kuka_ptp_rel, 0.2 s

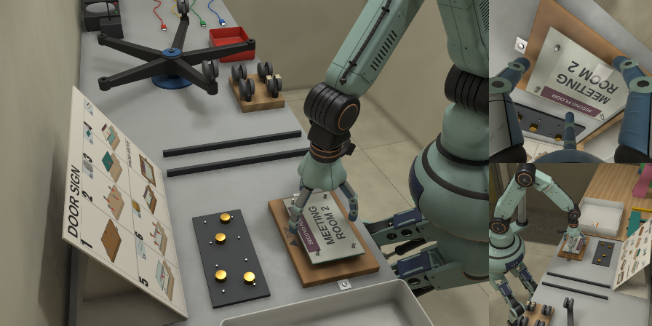R joints -42 18 116 -11 39 -66, 296 288 56, -1 0 -100, -44 90 0, 130, tips 0 -72 147, 65 36 147, -63 35 147. Torso joints 189. Base. Camera 330 965 724, 14 -76 -64, -98 -18 1

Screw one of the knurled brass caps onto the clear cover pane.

PTP_REL {A1 -0.22, A2 -1.38, A3 -0.60, A4 0.38, A5 2.00, A6 -0.31}
GRIP(131.0)
SET_index({index_x -1.1, index_y -0.2, index_z -0.1})
SET_middle({middle_x -0.7, middle_y 1.7, middle_z -0.1})
